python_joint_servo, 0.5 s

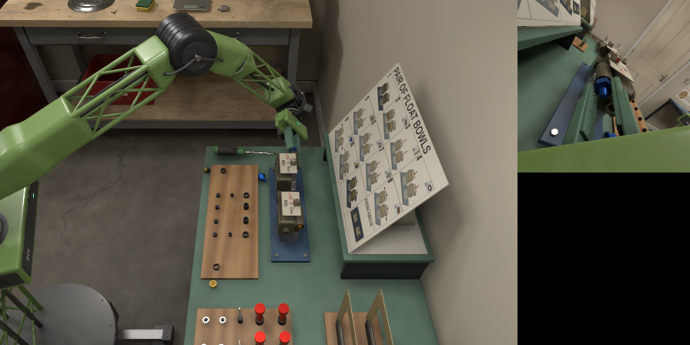R joints -16 66 73 -65 110 -87, 943 34 991, -28 -96 0, -62 18 77, 21. Torso joints 689. Base. Camera 596 -762 1866, 19 64 -75, 96 -28 1
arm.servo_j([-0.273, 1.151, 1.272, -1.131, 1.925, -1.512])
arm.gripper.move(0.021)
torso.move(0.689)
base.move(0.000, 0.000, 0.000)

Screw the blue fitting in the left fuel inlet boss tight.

arm.servo_j([-0.274, 1.149, 1.275, -1.132, 1.923, -0.713])
arm.gripper.move(0.016)
